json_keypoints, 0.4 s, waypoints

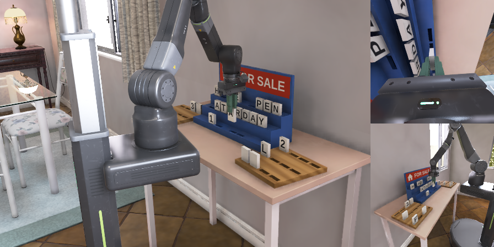R 438 231 909, 0 0 -100, -97 -25 0, 11. Base. Camera -203 -1191 1391, 28 90 -33, 95 -31 -5
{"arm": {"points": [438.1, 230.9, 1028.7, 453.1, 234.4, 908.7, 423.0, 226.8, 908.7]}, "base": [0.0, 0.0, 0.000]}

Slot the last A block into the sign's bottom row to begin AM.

{"arm": {"points": [440.3, 228.8, 999.5, 449.9, 230.9, 879.5, 430.5, 226.0, 879.5]}, "base": [-0.1, -0.2, 0.000]}
